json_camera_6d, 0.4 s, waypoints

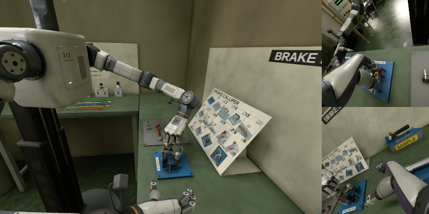R 32 247 432, 24 1 97, 96 12 -24, 96, tips 15 -12 123, 21 106 124, 4 106 125, -13 107 122, -28 104 102. L 46 172 661, -3 93 38, 68 -26 68, 8, tips 15 -35 124, 24 -58 125, 6 -58 125, -10 -41 57, -21 -41 52. Base. Camera 474, 2 -93 -37
{"right": {"position": [0.032, 0.247, 0.432], "rotation": [0.118, -0.993, -0.021, 0.963, 0.120, -0.242], "gripper": 0.096, "thumb": [0.015, -0.012, 0.123], "index": [0.021, 0.106, 0.124], "middle": [0.004, 0.106, 0.125], "ring": [-0.013, 0.107, 0.122], "little": [-0.028, 0.104, 0.102]}, "left": {"position": [0.046, 0.172, 0.661], "rotation": [-0.730, -0.276, 0.625, 0.683, -0.258, 0.684], "gripper": 0.008, "thumb": [0.015, -0.035, 0.124], "index": [0.024, -0.058, 0.125], "middle": [0.006, -0.058, 0.125], "ring": [-0.010, -0.041, 0.057], "little": [-0.021, -0.041, 0.052]}, "base": [0.000, 0.000, 0.000]}

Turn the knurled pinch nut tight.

{"right": {"position": [0.031, 0.247, 0.432], "rotation": [0.120, -0.992, -0.029, 0.959, 0.123, -0.256], "gripper": 0.096, "thumb": [0.015, -0.012, 0.123], "index": [0.021, 0.106, 0.124], "middle": [0.004, 0.106, 0.125], "ring": [-0.013, 0.107, 0.122], "little": [-0.028, 0.104, 0.102]}, "left": {"position": [0.046, 0.173, 0.659], "rotation": [0.027, -0.373, 0.928, 0.999, 0.038, -0.014], "gripper": 0.000, "thumb": [0.015, -0.043, 0.122], "index": [0.023, -0.052, 0.123], "middle": [0.006, -0.054, 0.123], "ring": [-0.010, -0.044, 0.055], "little": [-0.021, -0.041, 0.052]}, "base": [0.000, 0.000, 0.000]}
